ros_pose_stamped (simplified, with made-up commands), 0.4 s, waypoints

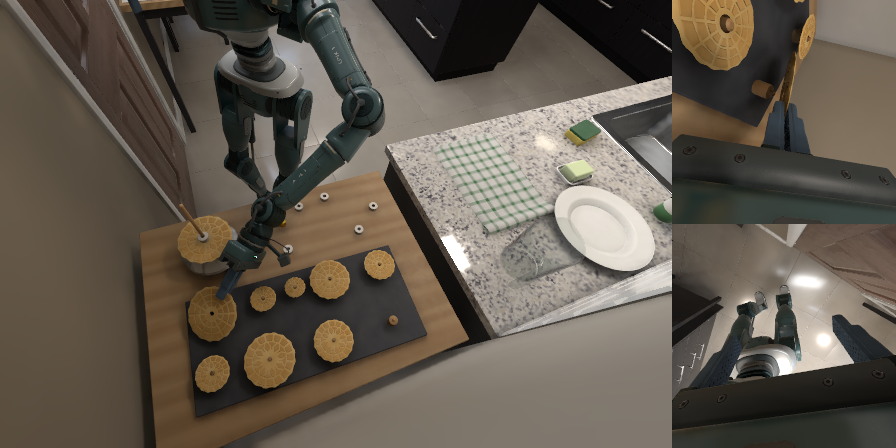R 234 -168 364, 0 0 -100, 0 -100 0, 110. L 643 366 76, 90 -4 -44, 44 -4 90, 3. Base. Camera 709 637 758, -45 -17 -88, -47 88 7
right_pose: {position: {x: 0.2342, y: -0.1683, z: 0.3638}, orientation: {x: 1.000, y: -0.002, z: 0.000, w: 0.000}}
right_gripper: {position: 0.1100}
left_pose: {position: {x: 0.6429, y: 0.3662, z: 0.0765}, orientation: {x: 0.619, y: 0.581, z: 0.368, w: 0.380}}
left_gripper: {position: 0.0027}
base: {forward: 0.0000, left: 0.0000, turn_left: 0.000}

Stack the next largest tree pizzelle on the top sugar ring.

right_pose: {position: {x: 0.2343, y: -0.1685, z: 0.3635}, orientation: {x: 1.000, y: -0.002, z: 0.000, w: 0.000}}
left_pose: {position: {x: 0.6350, y: 0.3491, z: 0.1595}, orientation: {x: 0.583, y: 0.570, z: 0.414, w: 0.405}}
left_gripper: {position: 0.0003}
base: {forward: -0.0001, left: 0.0000, turn_left: 0.000}
